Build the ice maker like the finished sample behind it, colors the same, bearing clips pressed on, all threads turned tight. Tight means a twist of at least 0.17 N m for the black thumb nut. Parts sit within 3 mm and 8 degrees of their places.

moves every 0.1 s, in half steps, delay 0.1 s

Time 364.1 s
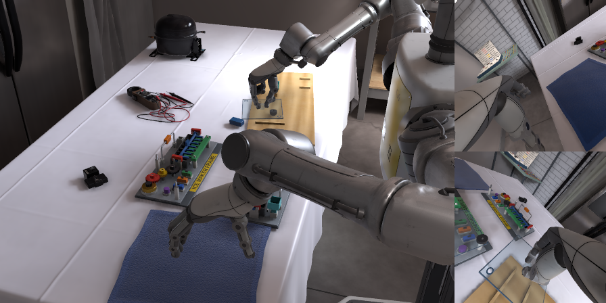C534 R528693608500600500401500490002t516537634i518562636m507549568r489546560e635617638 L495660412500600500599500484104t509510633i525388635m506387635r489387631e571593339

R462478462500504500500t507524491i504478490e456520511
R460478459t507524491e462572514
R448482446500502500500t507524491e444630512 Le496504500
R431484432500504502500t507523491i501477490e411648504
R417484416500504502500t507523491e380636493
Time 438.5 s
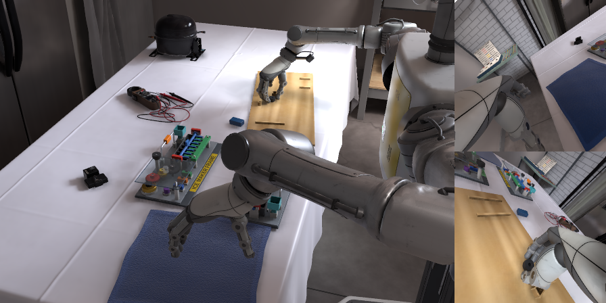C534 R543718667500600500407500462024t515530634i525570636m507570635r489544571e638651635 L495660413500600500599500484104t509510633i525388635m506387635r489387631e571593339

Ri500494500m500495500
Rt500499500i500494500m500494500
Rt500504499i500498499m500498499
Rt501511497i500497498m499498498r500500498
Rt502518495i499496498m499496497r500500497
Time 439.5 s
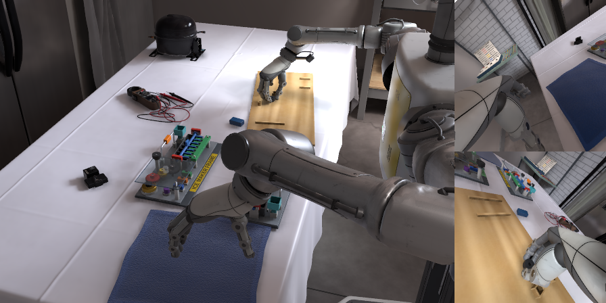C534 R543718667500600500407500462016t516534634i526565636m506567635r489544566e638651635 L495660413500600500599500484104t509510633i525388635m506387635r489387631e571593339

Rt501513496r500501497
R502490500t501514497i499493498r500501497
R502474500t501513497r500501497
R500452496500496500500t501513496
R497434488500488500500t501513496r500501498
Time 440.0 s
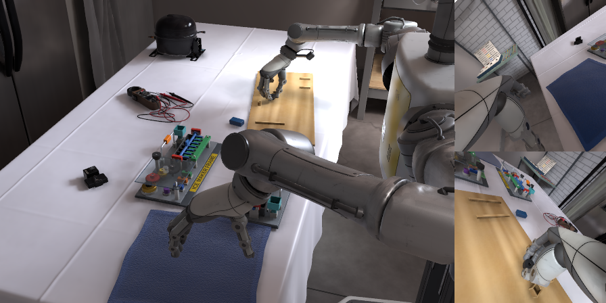C534 R543715667500600500407500462016t516534634i526565636m506567635r489545562e638650635 L495660413500600500599500484104t509510633i525388635m506387635r489387631e571593339

R487420472500482500500t501513496r500501499
R476412449500476500500t500513496
R460416423500472500500t500513496e483458510
R451430402500470500500t500513496e473464511
R444448389498468500500t500513496e458478511
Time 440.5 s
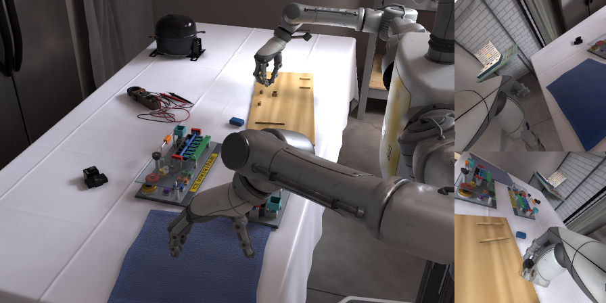C534 R537695655500600501417500445016t516534634i526565636m506567635r489546560e636640637 L495660413500600500599500484104t509510633i525388635m506387635r489387631e571593339

R441462381498468502500t500513496e451490511
R437474378498470502500t500513496i498492497e443498510
R437482378498470502500t500513496e429510508
R435488378498468502500t500513496e421524505
R435492376498468502500t500513496
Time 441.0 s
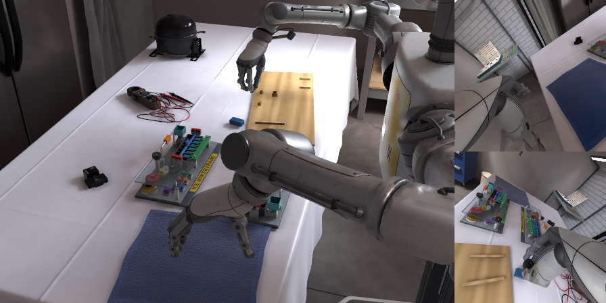C534 R521687625500600500435500424016t516534634i526565635m506566635r489546560e623637640 L495660413500600500599500484104t509510633i525388635m506387635r489387631e571593339

R436496374498470502500t500513496i498493498
R436498374496470502500t500513496
R435498376498468502500t500513496
R435498376498468502500t500513496
R437498376498470502500t500513496
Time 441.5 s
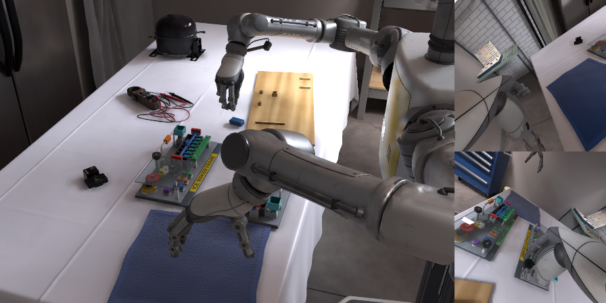C534 R504687593500600500459500409016t516534634i526565635m506566635r489546560e598648638 L495660412500600500599500484104t509510633i525388635m506387635r489387631e571593339

R437498376498470502500t500513496i498492497
R437498378498470502500t500513496
R437498378498468502500t500513496
R437498378500468502500t500513496m501494498
R437496378500470502500t500513496
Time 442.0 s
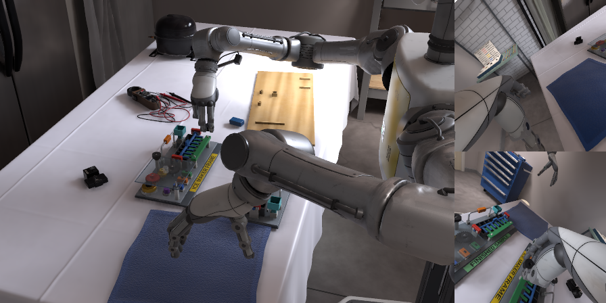C534 R487687562501600498486498401016t516534634i526565635m506566635r489546560e567658625 L495660412500600500599500484104t509510633i525388635m506387635r489387631e572593339

R439496378498470502500t500513496
R441498383498470502500t500514496m500494498
R446504391500472502500t500514496
R452512404500476502500t500514496
R464528429498480502500t500514496
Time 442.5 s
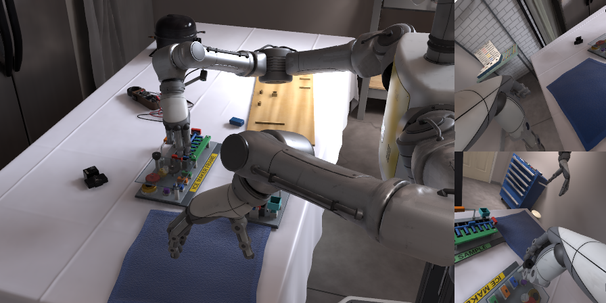C534 R471688531501600498513498401016t516533634i526564635m507567635r489546560e539658601 L495660412500600500599500484104t509510633i525388635m506387635r489387631e572593339

R480546462498486502500t500514496
R493552487t500514496i498493498
R500542498500498502500t500514496m500493497
R504526502t500514496
Rt499514496
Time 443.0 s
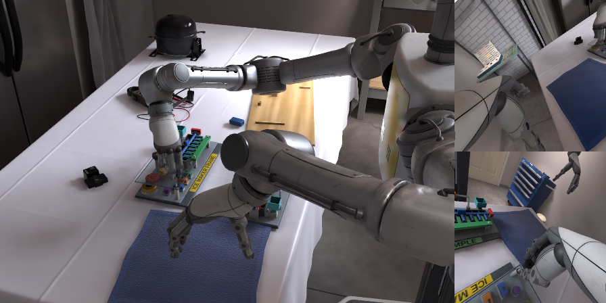C534 R467699523501600498521498402016t516533634i525564635m507567635r489546560e532661590 L495660412500600500599500484104t509510633i525388635m506387635r489387631e572593339

Rt499514496i499494498
Rt499514496
R502498502t499514496
Rt499514496
Rt499514496
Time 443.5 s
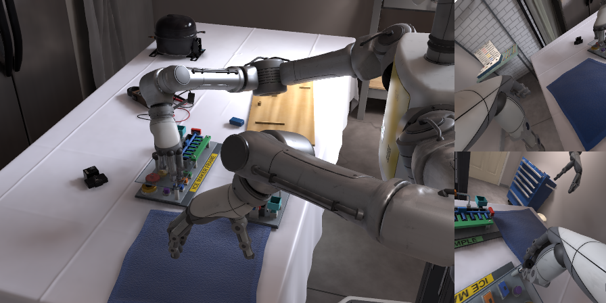C534 R467699524501600498521498402016t516533634i525564635m507567635r489546560e533662590 L495660412500600500599500484104t509510633i525388635m506387635r489387631e572593339

Rt499514496
Rt499514496
Rt499514496
Rt499514496
R502500500t499513496
R502506500t499513496
R502510500t499513496
R502510502t499514496m499492497
